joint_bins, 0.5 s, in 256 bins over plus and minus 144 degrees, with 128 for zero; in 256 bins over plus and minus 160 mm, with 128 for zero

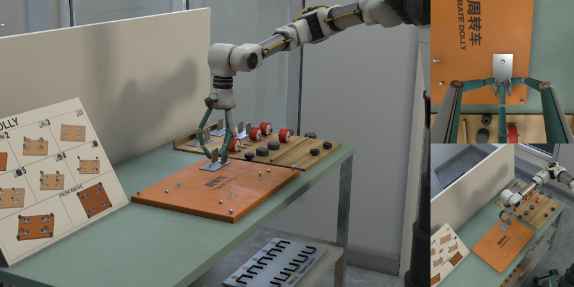R joints 42 71 -60 110 71 -77 110, 489 -419 45, 5 4 -100, 28 -96 -2, 23, tips 0 -25 199, 22 15 199, -2 1 192. Torso joints 469. Base. Camera 1031 1456 636, -26 -93 -27, -96 27 0

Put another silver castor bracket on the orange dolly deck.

128 128 128 128 128 128 128 77 128 120 128 135 131 128 109 138 133 128 128 128 128
